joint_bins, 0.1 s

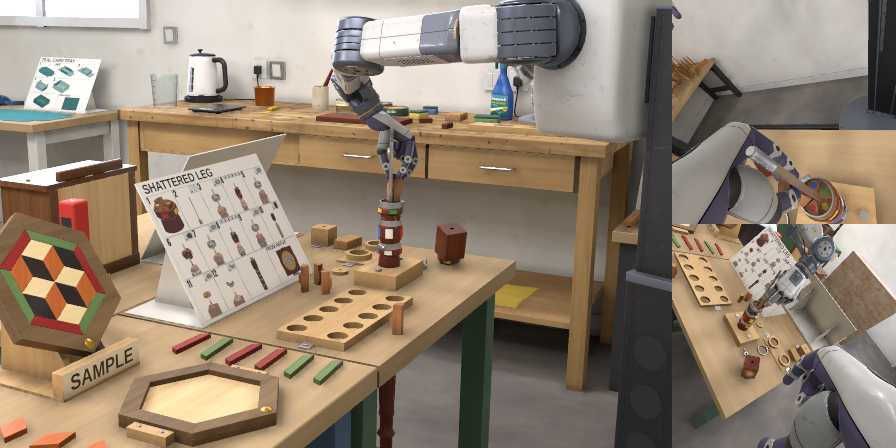R joints 43 98 -42 125 111 -54 -27, 400 -331 370, 0 0 -100, 62 78 0, 43, tips 15 7 124, 15 87 126, 6 44 74, -10 40 66, -22 39 59. L joints 85 10 -106 54 -48 79 93, 550 20 220, -10 15 -98, 58 82 6, 9, tips 16 -34 124, 24 -52 125, 6 -63 125, -10 -43 56, -22 -42 51. Torso joints 817. Base. Camera -873 1467 587, 73 -65 -23, -67 -75 0

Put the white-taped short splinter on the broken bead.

128 128 128 128 128 128 128 115 128 128 128 128 128 128 128 128 128 128 128 128 128 128 128 128 128 128 128 128 128 128 0 127 128 128 128 128 128 128 128 128 128 128 128 128 128 128 128 128 128 128
